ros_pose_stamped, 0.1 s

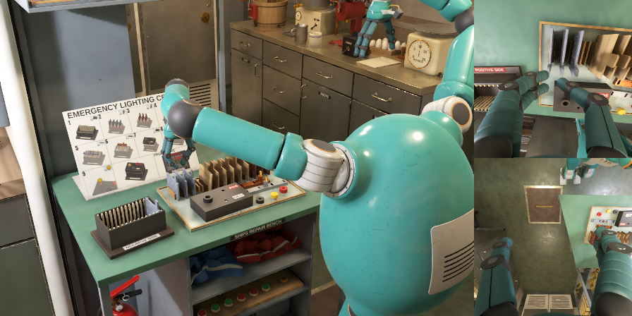R 328 -270 457, 0 0 -100, 0 100 0, 126, tips 0 -75 146, 12 74 147, -12 74 147. L 542 341 143, 1 5 -100, -4 -100 -5, 12, tips 0 15 145, 12 -14 147, -12 -14 146. Base. Camera -717 938 843, 75 -49 -45, -55 -83 -1
right_pose: {position: {x: 0.3279, y: -0.2704, z: 0.4575}, orientation: {x: 0.000, y: -1.000, z: 0.000, w: 0.000}}
right_gripper: {position: 0.1261}
right_thumb: {thumb_x: 0.0000, thumb_y: -0.0749, thumb_z: 0.1456}
right_index: {index_x: 0.0115, index_y: 0.0736, index_z: 0.1467}
right_middle: {middle_x: -0.0115, middle_y: 0.0736, middle_z: 0.1467}
left_pose: {position: {x: 0.5416, y: 0.3406, z: 0.1431}, orientation: {x: -0.999, y: 0.020, z: -0.004, w: 0.026}}
left_gripper: {position: 0.0117}
left_thumb: {thumb_x: 0.0000, thumb_y: 0.0149, thumb_z: 0.1451}
left_index: {index_x: 0.0115, index_y: -0.0142, index_z: 0.1467}
left_middle: {middle_x: -0.0115, middle_y: -0.0135, middle_z: 0.1465}
base: {forward: 0.0000, left: 0.0000, turn_left: 0.000}

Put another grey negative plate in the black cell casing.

right_pose: {position: {x: 0.3285, y: -0.2706, z: 0.4570}, orientation: {x: 0.000, y: -1.000, z: -0.001, w: 0.001}}
left_pose: {position: {x: 0.5643, y: 0.3065, z: 0.1401}, orientation: {x: -0.999, y: 0.029, z: 0.000, w: 0.023}}
left_gripper: {position: 0.0115}
left_thumb: {thumb_x: 0.0000, thumb_y: 0.0156, thumb_z: 0.1458}
left_index: {index_x: 0.0115, index_y: -0.0144, index_z: 0.1467}
left_middle: {middle_x: -0.0115, middle_y: -0.0134, middle_z: 0.1465}
